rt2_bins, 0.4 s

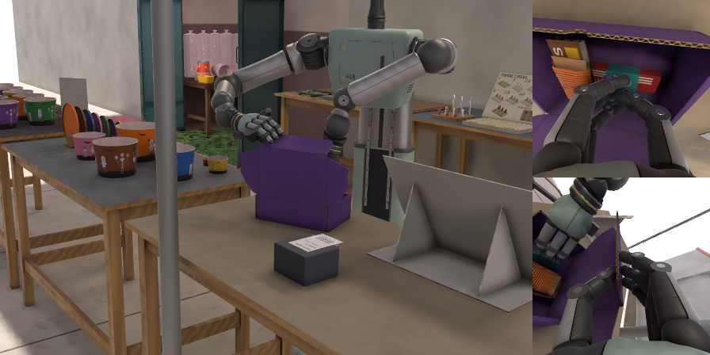R 623 -97 253, 32 94 -15, 44 -1 90, 0, tips 0 -12 145, 23 5 146, 0 5 146, -23 6 148. L 578 28 69, 20 -18 -96, 4 98 -17, 0, tips 0 -1 135, 23 2 142, 0 -13 148, -23 1 142. Base. Camera 2277 805 625, -84 -47 -25, -49 87 1

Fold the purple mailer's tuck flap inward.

0 128 128 128 127 128 128 244 128 124 128 128 132 128 128 132 128 128 132 128 128 128 127 128 128 128 173 128 142 131 128 114 129 128 122 128 128 119 129 128 128 128
